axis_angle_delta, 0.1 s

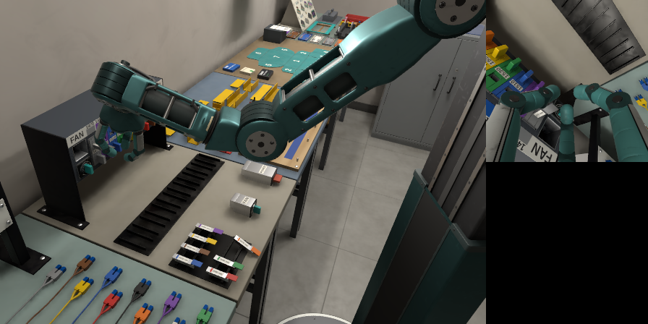R 607 -160 201, 21 -19 -96, 15 97 -16, 22, tips 0 -19 153, 17 10 153, -17 10 153. Base. Camera 395 551 684, -8 -81 -58, -100 4 7

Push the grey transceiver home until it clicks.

position: -0.8 -0.5 -0.4; rotation: -0.45 -0.65 -0.61 9.0; gripper: 2.2; thumb: 0.0 0.1 0.0; index: 0.0 -0.1 0.0; middle: 0.0 0.0 0.0
base: 0.0 0.0 0.0
